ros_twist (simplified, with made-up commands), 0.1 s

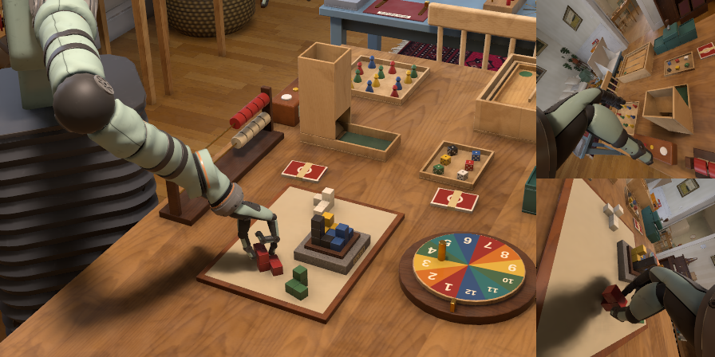R 302 -493 51, 1 -26 -97, 100 1 1, 13, tips 13 21 105, 13 57 106, 5 36 62. L 514 -3 337, 0 0 -100, -100 0 0, 81, tips 13 10 103, 18 -89 104, 3 -89 105. Base. Camera -13 -1770 1038, 21 82 -53, 96 -28 -5

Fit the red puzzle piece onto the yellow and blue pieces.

right_twist: {linear: {x: 0.001, y: -0.001, z: -0.006}, angular: {x: 0.00, y: 0.00, z: 0.00}}
right_gripper: {position: 0.006}
right_thumb: {thumb_x: 0.000, thumb_y: 0.012, thumb_z: 0.000}
right_index: {index_x: 0.005, index_y: -0.015, index_z: 0.000}
right_middle: {middle_x: 0.000, middle_y: 0.000, middle_z: 0.000}
left_twist: {linear: {x: 0.000, y: 0.000, z: 0.000}, angular: {x: 0.00, y: 0.00, z: 0.00}}
left_gripper: {position: 0.081}
left_thumb: {thumb_x: 0.000, thumb_y: 0.000, thumb_z: 0.000}
left_index: {index_x: 0.000, index_y: 0.000, index_z: 0.000}
left_middle: {middle_x: 0.000, middle_y: 0.000, middle_z: 0.000}
cmd_vel: {linear: {x: 0.000, y: 0.000}, angular: {z: 0.00}}
